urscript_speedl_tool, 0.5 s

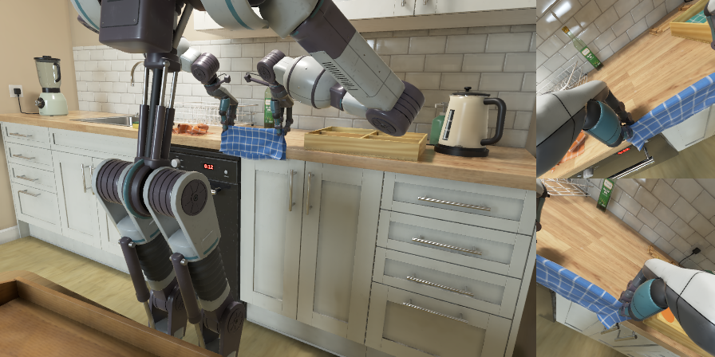R 52 153 1317, 0 100 -2, 48 1 88, 0, tips 21 46 155, 32 61 155, 6 60 155. L -163 156 1434, -1 100 0, -47 -1 -88, 0, tips 22 -45 153, 34 -61 155, 6 -59 153. Base. Camera 1128, 1 25 97, 100 -3 0

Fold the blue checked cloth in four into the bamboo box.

speedl(in_tool([0.001, 0.120, 0.017, 0.18, 0.00, -0.01]), a=5) # right
rq_move(255) # right
set_thumb([0.000, 0.000, 0.000]) # right
set_index([0.000, 0.000, 0.000]) # right
set_middle([0.000, 0.000, 0.000]) # right
speedl(in_tool([0.000, -0.121, 0.018, -0.17, 0.00, 0.00]), a=5) # left
rq_move(254) # left
set_thumb([0.000, 0.000, 0.000]) # left
set_index([0.000, 0.000, 0.000]) # left
set_middle([0.000, 0.000, 0.000]) # left
set_base([0.000, 0.000, 0.000])
